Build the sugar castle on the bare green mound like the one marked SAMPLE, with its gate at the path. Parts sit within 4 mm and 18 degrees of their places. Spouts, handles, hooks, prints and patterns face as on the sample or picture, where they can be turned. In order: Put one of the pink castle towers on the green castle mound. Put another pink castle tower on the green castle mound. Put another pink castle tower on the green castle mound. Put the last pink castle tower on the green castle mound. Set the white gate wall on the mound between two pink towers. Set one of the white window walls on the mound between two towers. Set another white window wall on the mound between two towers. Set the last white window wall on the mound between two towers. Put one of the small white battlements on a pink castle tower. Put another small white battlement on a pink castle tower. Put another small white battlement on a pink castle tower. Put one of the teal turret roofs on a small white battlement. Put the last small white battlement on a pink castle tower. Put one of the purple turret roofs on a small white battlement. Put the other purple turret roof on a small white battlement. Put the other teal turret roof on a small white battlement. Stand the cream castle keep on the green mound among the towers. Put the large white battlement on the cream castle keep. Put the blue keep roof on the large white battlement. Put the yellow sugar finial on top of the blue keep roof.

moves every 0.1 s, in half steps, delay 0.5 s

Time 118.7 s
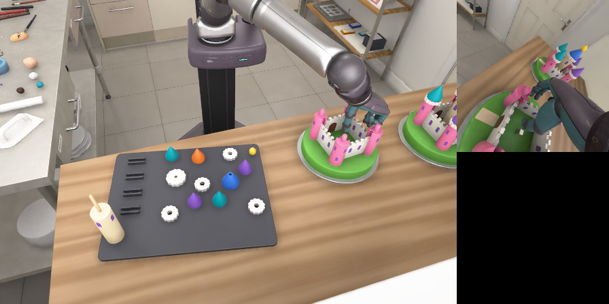C549 R583653399501600501593499536052t515513624i524580625m506580625r490540565l479539559e496578444

R467410488500526500500
R440408474500536500500
R409422460500542500500
R386446448500546500500
R374472443500548500500
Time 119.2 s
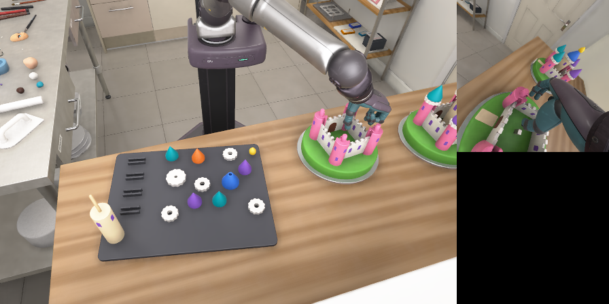C549 R583648399501600501594499534052t515513624i524580625m506580625r490540566l479539559e495575446

R369496439500548500500
R367512439500548500500
R365522439500546502500
R365526439500546502500
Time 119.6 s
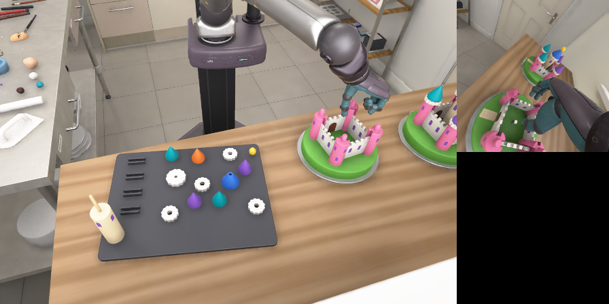C549 R573635395501600500599499515052t515513624i524580625m506580625r490540566l479539559e487566453

R365530439500546500500
R367530439500548500500
R367532439500548500500
R369530439500548500500
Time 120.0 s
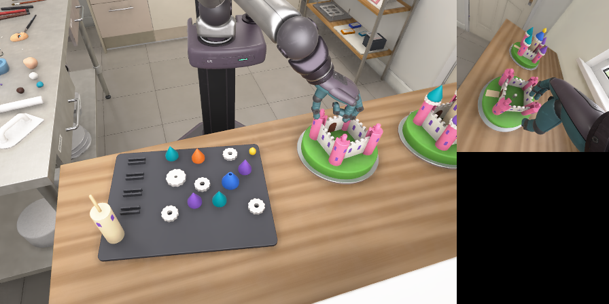C549 R552634385501600500599499488052t515513624i524580625m506580625r490540566l479539559e477561458

R367532439500548502500
R367532441498546502500
R367532441498546502500
R367532439498548500500
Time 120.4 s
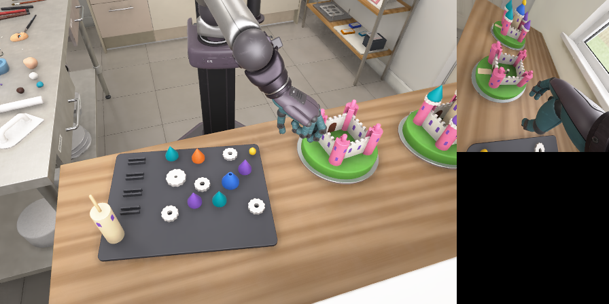C549 R531639375501600500593499463052t515513624i524580625m506580625r490540566l479539559e470561460

R369530439500548500500
R369530439500548500500
R369532439500546502500
R369532441498546502500
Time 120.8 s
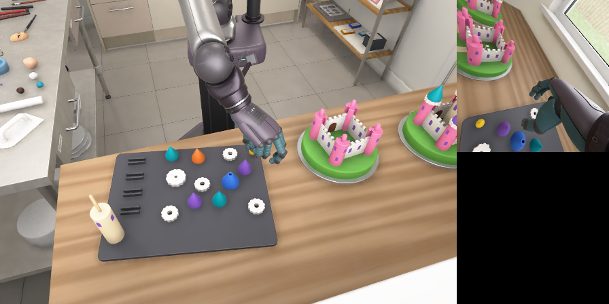C549 R510644365500600500580500440052t515513624i524580625m506580625r490540566l479539559e465562459

R374532443498546502500
R384532448498542500500
R403532455498536500500
R425532465500528500500
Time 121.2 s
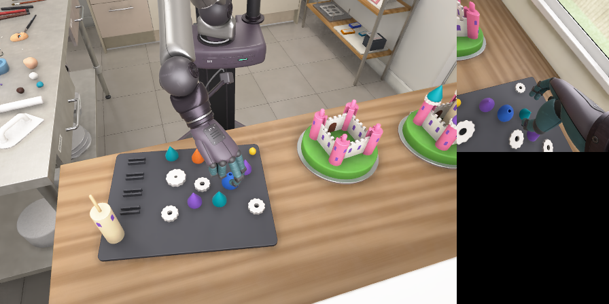C549 R488650355501600500561500421052t515513624i524580625m506580625r490540566l479539559e462566456

R450532477500518502500
R473526490500510502500
R488516497
hold
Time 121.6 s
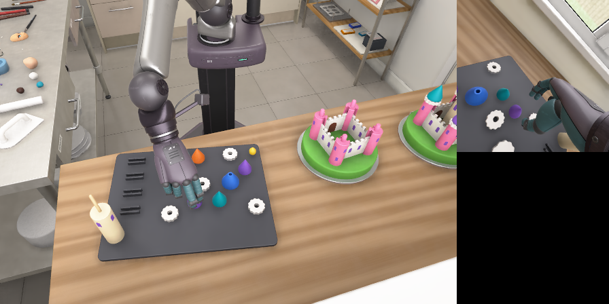C549 R468655346500600500540500408052t515513624i524580625m506580625r490540566l479539559e459572452

hold
hold
hold
hold
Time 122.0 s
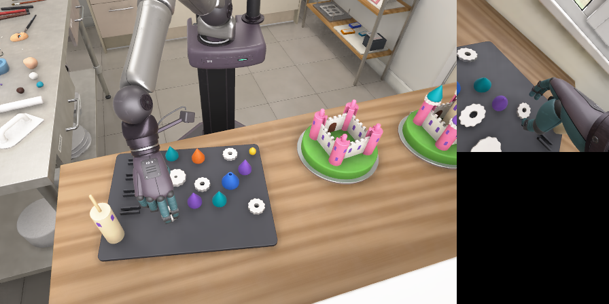C549 R460660342500600500530500405052t515513624i524580625m506580625r490540566l479539559e459576449

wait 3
R502498502
hold
hold
R502516502
R502534504
R502546504
R500542502
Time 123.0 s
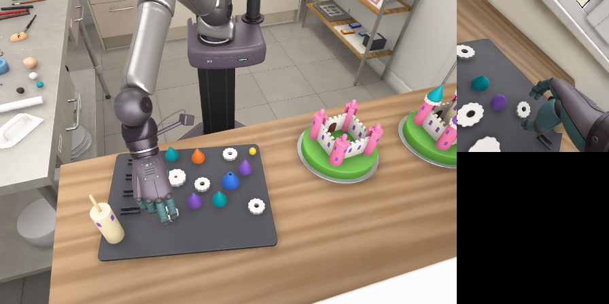C549 R460661342500600500530500405052t515513624i524580625m506580625r490540566l479539559e459576449

R500528502
hold
hold
hold
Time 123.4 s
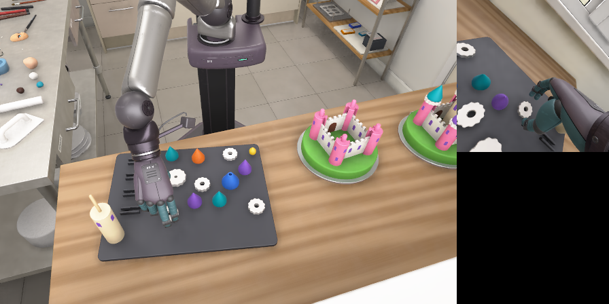C549 R460665342500600500530500405052t515513624i524580625m506580625r490540566l479539559e458577448

hold
hold
Rt500505500i500495500m500495500
hold
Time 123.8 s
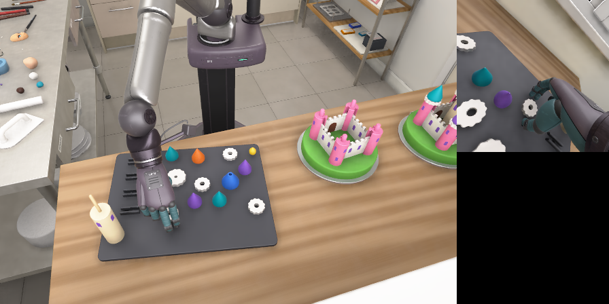C549 R460668342500600500530500405052t515513624i524580625m506580625r490540566l479539559e458579447

Rt500505500i500495500
Rt500505500i500495500m500495500
Ri500495500
Rt500504500i500495500m500496500
Rt500505500i500495500m500496500
Rt500505500i500495500m500495500
Rt500501500i500495500m500501500
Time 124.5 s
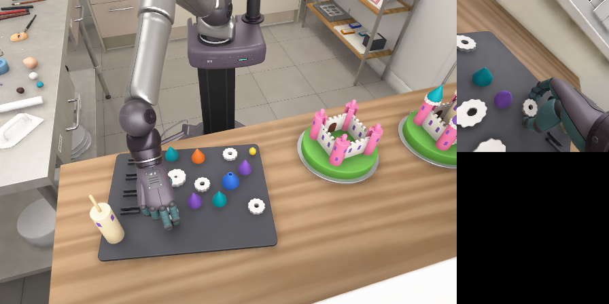C549 R460668342500600500530500405044t515516624i524576625m506575625r490540566l479539559e458579447

Rt500506499i500499500m500499500
Rt500510498i499498499m500497499r500500498l500501498
Rt501515497i499496498m500494498r500500497l501500497
R500492502t501513498r500500497l501501497
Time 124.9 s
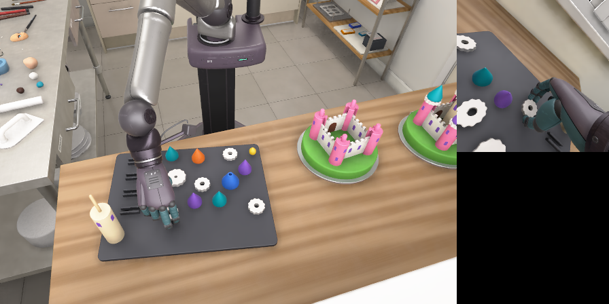C549 R460668342500600500530500405036t515519625i524569625m506570625r490540566l479539559e458579447

R502476502t501513498i499493499m500494498r500500497l501501497
R510452505r500500497
R523430510r500500497l500500498
R548420521t501511498i500494499r500500497l500500498
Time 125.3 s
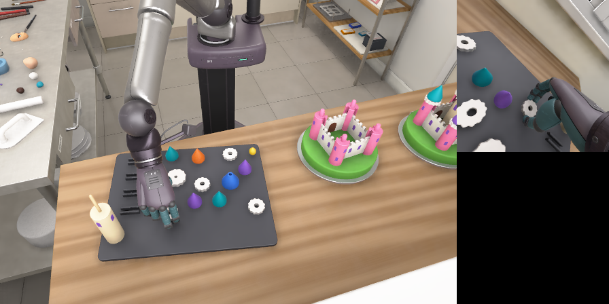C549 R460668342500600500530500405035t515520624i524569625m506570625r490540565l479539558e458579447

R574418529t501509499i500495499m500495499l500500498
R599426537r500501498l500501498
R617438542
R626450545i499496499r500501499l500501499
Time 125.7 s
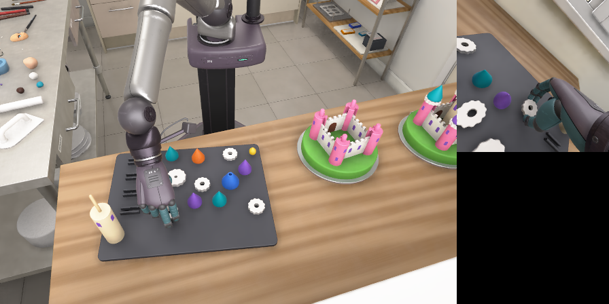C549 R461664342500600500530500405034t515520624i524569626m507570625r490540561l479540555e459576449

R630460549
R632466551r499501499
R632470551
R634470549
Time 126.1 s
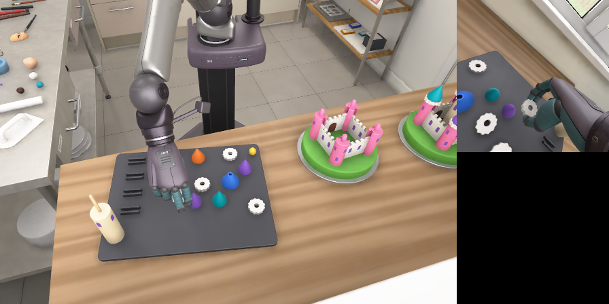C549 R473652347500600500530500405034t515520625i524569626m507570625r490541558l479540552e467566455

R634470549
R634472549
R634472551
R632472551
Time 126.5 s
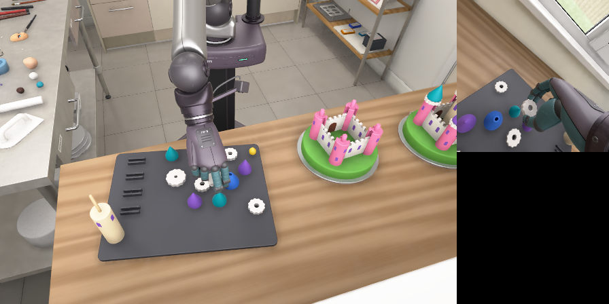C549 R494646354500600500530500405034t515520625i524569626m507570625r490542557l478541552e479558461

R632472551
R632470549
R632470549
R632470549
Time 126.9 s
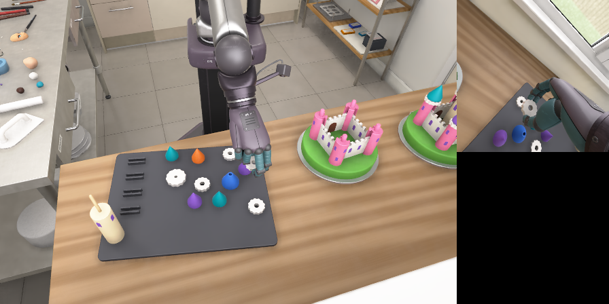C549 R516641361500600500530500405034t515520625i524569626m507570625r490542557l478541551e491554467

R632472551
R632472551
R632472549
R630474549
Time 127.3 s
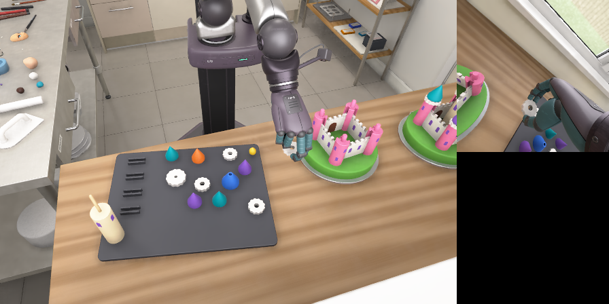C549 R538637368500600500530500405034t515520625i524569626m507570625r490542557l478541551e502552472

R626480547
R615490544
R599504539
R572516529
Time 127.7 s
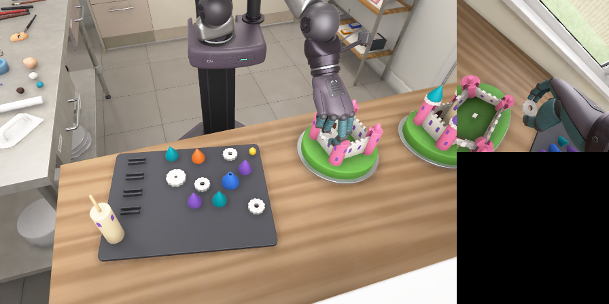C549 R560633376500600500530500405034t515520625i524569626m507570625r490542557l478541551e512553477

R545524519
R523524510
hold
hold
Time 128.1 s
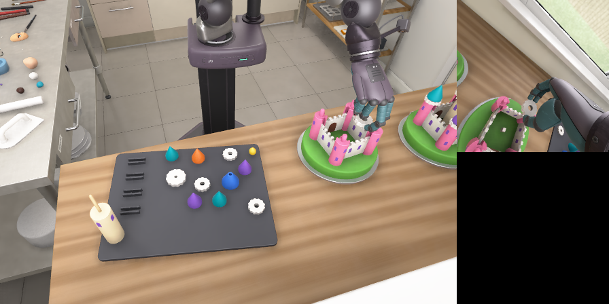C549 R580630382500600500530500404034t515520625i524569626m507570625r490542557l478541551e521556479

hold
hold
hold
hold
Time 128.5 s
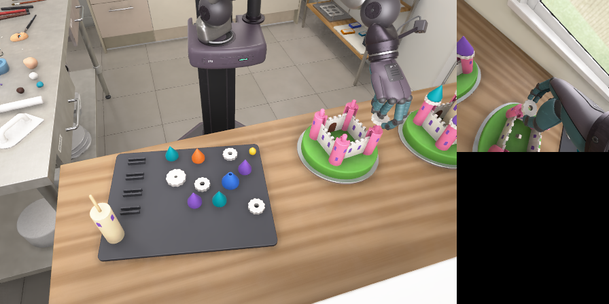C549 R588634385499600500530500405034t515520625i524569626m507570625r490542557l478541551e525558479

R498498502
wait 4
R496498502
hold
hold
R496502502
R496508500
R496518500
R496526500
R496528502
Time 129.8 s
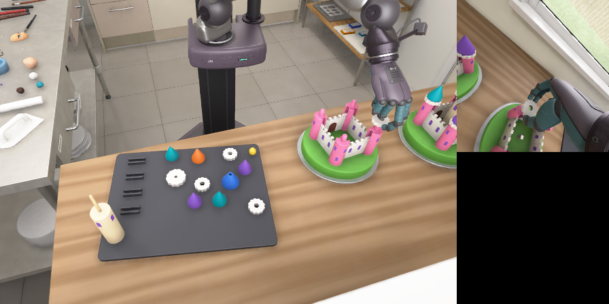C549 R588634385500600500530500405034t515520625i524569626m507570625r490542557l478541551e525558479

R498526502
R498522502
R498518502
hold
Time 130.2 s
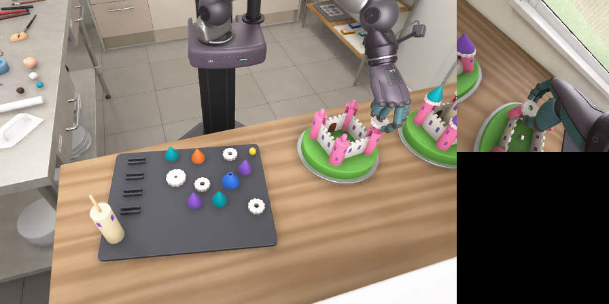C549 R588637385500600500530500405034t515520625i524569626m507570625r490542557l478541551e526558478

hold
hold
Rt501508499m499497499
Rt500503500i500499500m500499500
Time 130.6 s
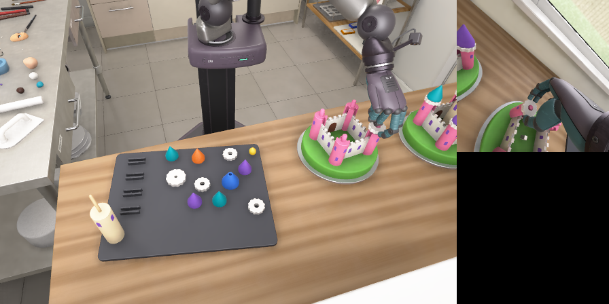C549 R588641385500600500530500405034t515520625i524569626m507570625r490542557l478541551e527559478

Rt500499500i500501500m500501500
Rt500497500i500503500m501503500
Rt500495500i500505500m500505500
Rt500492500i500511500m500510500r500498503l500499502
Rt500496500i500509500m500508500r500498506l500498505
Ri500505500l500499504
Rm500501500
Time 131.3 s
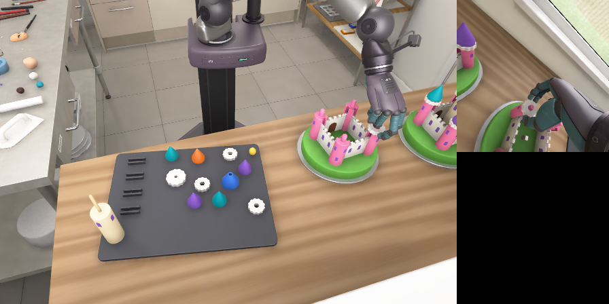C549 R588642385500600500530500405038t516518625i524570626m507571626r490542557l478541551e527560478

Rr500500502l501500502
R498496502t500501500r500500502
R498482502
R496464500r500500502l500500502
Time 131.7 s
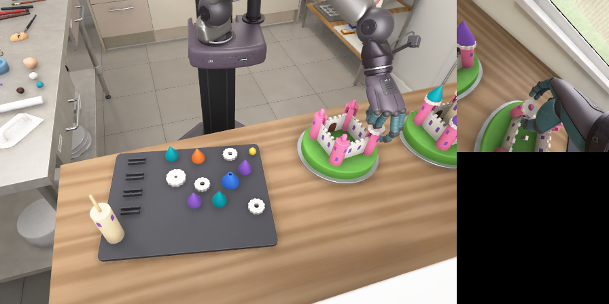C549 R588642385500600500530500405053t515512625i524580626m507580626r490540561l478540555e527560478

R484442495
R467432486
R436442468
R409466454
R388496444
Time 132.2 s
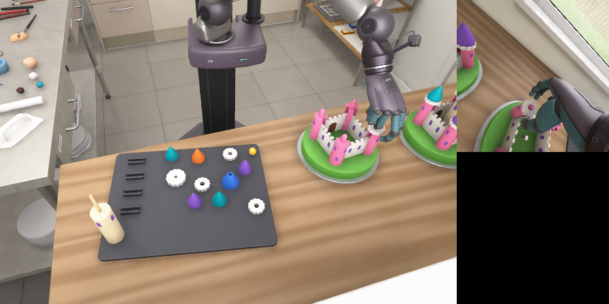C549 R588641385500600500530500405052t515513625i524580626m507581626r490540564l479539558e527559478

R379520440
R377534441
R379544440
R379548440
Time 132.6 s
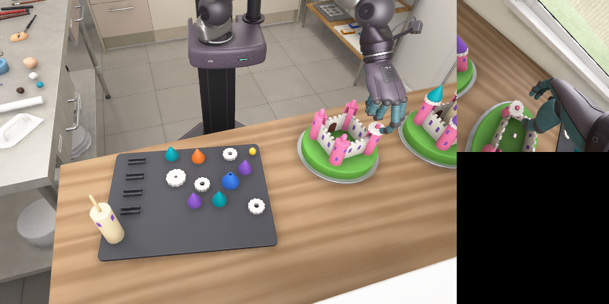C549 R582632382500600500530500405052t515513625i524580626m507581626r490540566l478539559e523557478

R379550440
R379550440
R379550440
R379550440
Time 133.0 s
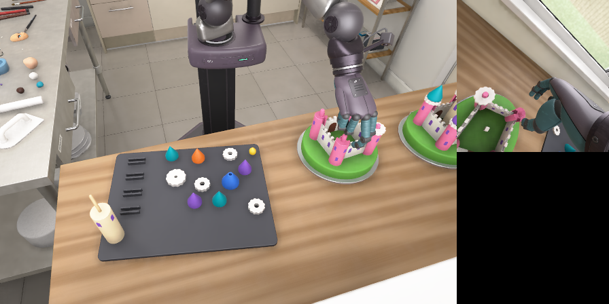C549 R561636371500600500530500405052t515513625i524580626m507581626r490540566l478539559e512555472

R381550440
R384550442
R390548446
R405546455
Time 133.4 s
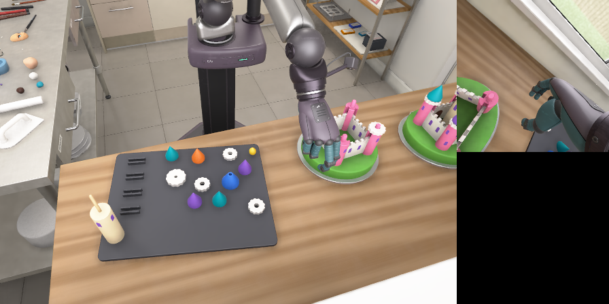C549 R542644362500600500530500405052t515513625i524580626m507581626r490540566l478539559e503558464

R421544464
R446540476
R465534484
R483522493
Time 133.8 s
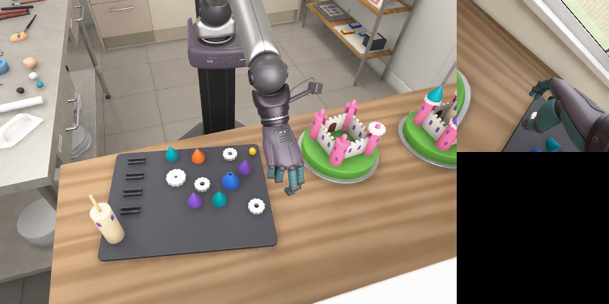C549 R523652352500600500530501405052t515513625i524580626m507581626r490540566l478539559e493563456

hold
hold
hold
hold
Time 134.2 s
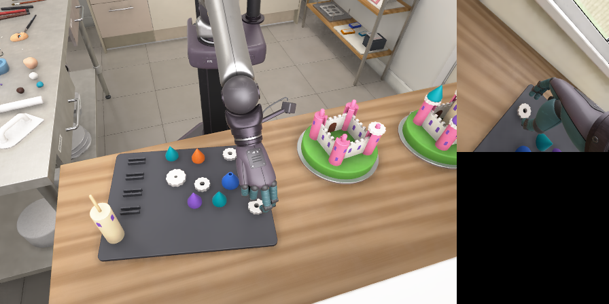C549 R513659347500600500530500405052t515513625i524580626m507581626r490540566l478539559e487568451

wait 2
R500516502
R500532502
R500544502
R498542502
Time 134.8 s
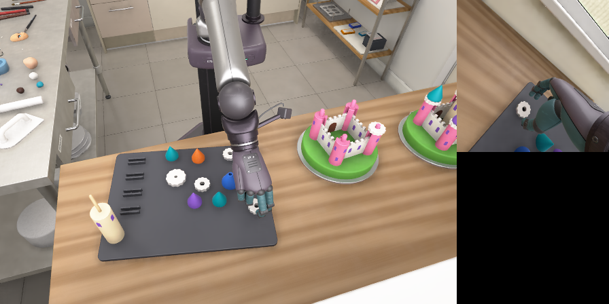C549 R512661347500600500530500405052t515513625i524580626m507581626r490540566l478539559e486569450

R498526502
R498512502
hold
hold
hold
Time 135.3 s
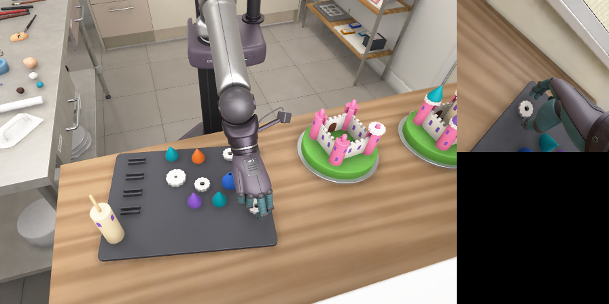C549 R512665347500600500530500405052t515513625i524580626m507581626r490540566l478539559e487570448

Rm499500500
Rt500505500i500495500m500495500
hold
Ri500495500m500495500
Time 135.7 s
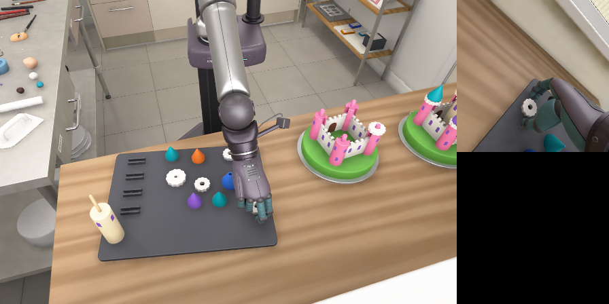C549 R512668347500600500530500405052t515513625i524580626m507581625r490540566l478539559e486572447

Rt500505500i500494500m500495500
Rt500505500i500494500m500495500
Rt500506500i500494500m500495500
Rt500507500i500494500m500495500
Rt500502499i500498500m500495500
R498502502t500506499i499497499m500499499
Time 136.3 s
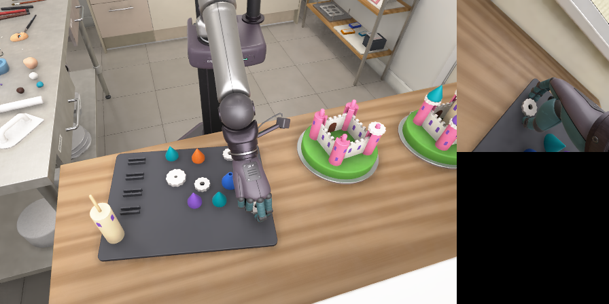C549 R512668347500600500530500405042t515517625i524574626m506574625r490540566l478539559e486572447

Rt500511498i499495499m500498499r500501499l501500499
Rt501515497i499493498m500496498r500500497l501500497
Rt501515497m500495498
R498492502m500494498r500500497
R500474506r500500497l501500498
